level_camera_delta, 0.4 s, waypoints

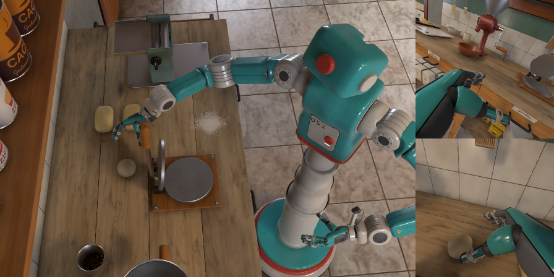R -253 1125 720, -19 69 -69, -98 -15 13, 63, tips 10 -8 81, 14 67 83, 3 70 83, -8 70 81, -18 67 68. L 254 1147 463, -77 25 58, 60 -2 80, 63, tips 10 8 81, 14 -69 82, 3 -70 83, -8 -70 80, -19 -69 68. Camera 1221, -1 84 54, 100 2 0

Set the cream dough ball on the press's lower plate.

R486579459507508500500t500500500i500503499m500501500r500500500l499501499 L500500500500500500500
